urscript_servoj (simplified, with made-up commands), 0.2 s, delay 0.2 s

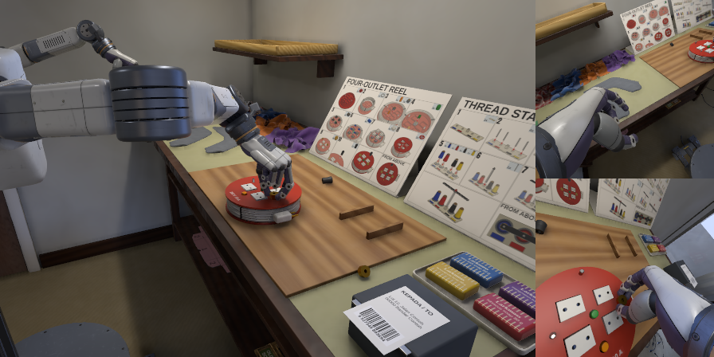R joints 103 54 -111 106 59 -88 109, 573 -338 871, 1 1 -100, 58 -82 0, 14, tips 14 31 124, 24 60 126, 6 60 125, -10 43 56, -22 41 51. L joints 70 96 -49 116 114 -68 16, 422 360 1030, -10 -36 -93, -97 23 2, 27, tips 15 -14 124, 21 -77 125, 6 -34 76, -9 -32 67, -20 -34 61. Torso joints 588. Base. Camera 162 -966 1225, 49 78 -39, 85 -53 0
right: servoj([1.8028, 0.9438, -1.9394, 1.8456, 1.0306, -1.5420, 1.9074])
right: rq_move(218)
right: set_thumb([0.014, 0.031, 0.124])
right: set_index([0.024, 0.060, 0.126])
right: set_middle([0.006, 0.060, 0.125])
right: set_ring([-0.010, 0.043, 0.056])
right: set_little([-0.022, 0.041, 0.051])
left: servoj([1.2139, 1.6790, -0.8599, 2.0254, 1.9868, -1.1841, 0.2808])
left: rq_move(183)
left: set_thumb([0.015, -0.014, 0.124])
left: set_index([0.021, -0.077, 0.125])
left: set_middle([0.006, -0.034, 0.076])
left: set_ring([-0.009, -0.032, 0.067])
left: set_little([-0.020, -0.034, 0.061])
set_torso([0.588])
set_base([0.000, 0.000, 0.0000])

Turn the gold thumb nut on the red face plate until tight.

right: servoj([1.7805, 0.6858, -1.9639, 1.4660, 1.4170, -1.8777, 2.5626])
right: rq_move(255)
right: set_thumb([0.017, 0.045, 0.120])
right: set_index([0.022, 0.051, 0.123])
right: set_middle([0.005, 0.054, 0.122])
right: set_ring([-0.011, 0.043, 0.055])
left: servoj([1.2147, 1.6773, -0.8588, 2.0245, 1.9867, -1.1855, 0.2821])
left: rq_move(184)
left: set_middle([0.006, -0.034, 0.077])
left: set_little([-0.019, -0.034, 0.062])
set_base([0.000, 0.000, 0.0002])
